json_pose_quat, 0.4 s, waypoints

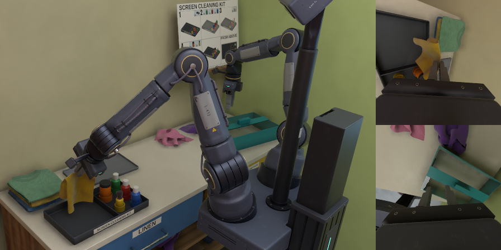R 453 -318 192, 0 0 -100, 34 -94 0, 34. L 433 474 162, 64 1 -77, 77 1 64, 5. Base. Camera -549 1070 854, 61 -68 -41, -72 -69 7
{"right": {"position": [0.453, -0.318, 0.192], "rotation": [0.001, 0.985, 0.174, -0.002], "gripper": 0.034}, "left": {"position": [0.433, 0.474, 0.162], "rotation": [0.238, 0.660, 0.670, 0.242], "gripper": 0.005}, "base": [0.000, 0.000, 0.000]}

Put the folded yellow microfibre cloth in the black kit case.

{"right": {"rotation": [0.000, 0.985, 0.174, -0.002]}, "left": {"position": [0.432, 0.474, 0.155], "gripper": 0.006}}
